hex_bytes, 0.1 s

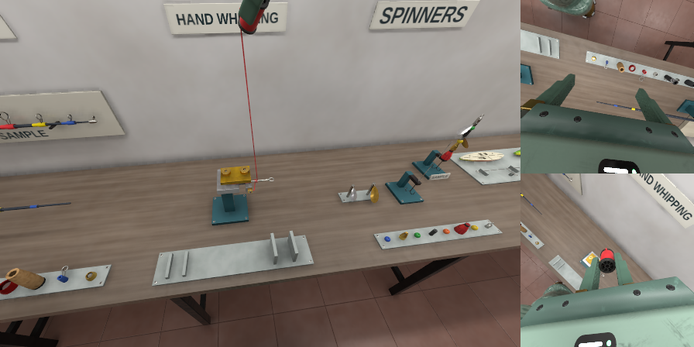R -5 22 326, -42 74 53, 46 -33 83, 26. L -465 242 134, 0 100 0, -99 0 -14, 110. Base. Head -8 45. Camera 525, 0 71 71, 100 0 0

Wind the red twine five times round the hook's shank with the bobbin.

8168137ED800800800D9C800800800800800800000800800800800800
